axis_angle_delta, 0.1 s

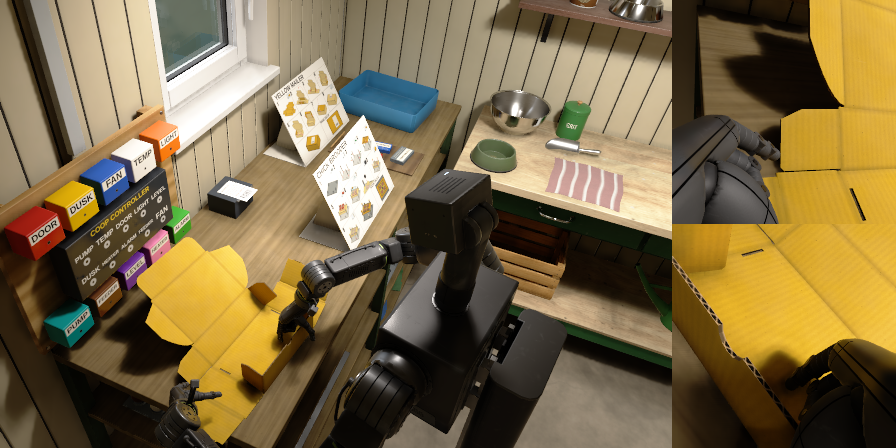R 433 -49 26, -34 6 -94, 85 43 -29, 54, tips 15 -7 102, 13 83 105, 5 37 62, -9 34 55, -18 33 50. L 510 223 52, -5 -82 -56, -95 -13 28, 61, tips 13 10 103, 13 -89 104, 5 -37 63, -9 -34 56, -18 -33 50. Base. Camera -116 712 1210, 39 -66 -64, -83 -56 6

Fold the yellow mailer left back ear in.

right position: -0.2 -0.1 -0.5; rotation: -0.33 0.93 0.15 1.3; gripper: 3.9; thumb: -0.1 0.0 0.1; index: 0.0 -0.8 0.1; middle: 0.0 0.0 0.0; ring: 0.0 0.0 0.0; little: 0.0 0.0 -0.1
left position: 4.0 0.6 -1.5; rotation: -0.67 0.48 -0.57 11.5; gripper: 6.0; thumb: 0.1 0.1 0.0; index: 0.0 0.0 0.0; middle: 0.0 -0.1 0.0; ring: 0.0 0.1 0.0; little: 0.0 0.0 0.0
base: 0.0 0.0 0.0
